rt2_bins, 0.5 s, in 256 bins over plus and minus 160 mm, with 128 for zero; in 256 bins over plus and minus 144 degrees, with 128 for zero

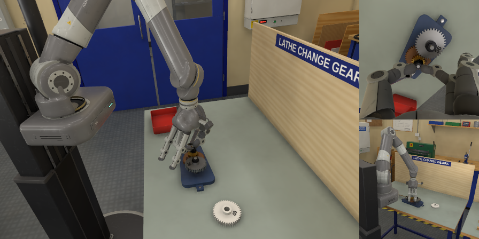R 457 47 81, 0 0 -100, -72 -69 0, 9, tips 0 -19 158, 30 107 171, 0 14 160, -30 111 168. Base. Camera 544 -642 619, -15 85 -51, 99 12 -9

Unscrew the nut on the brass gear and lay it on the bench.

0 129 128 128 128 128 185 255 128 128 128 128 126 129 128 128 128 128 120 133 128 128 128
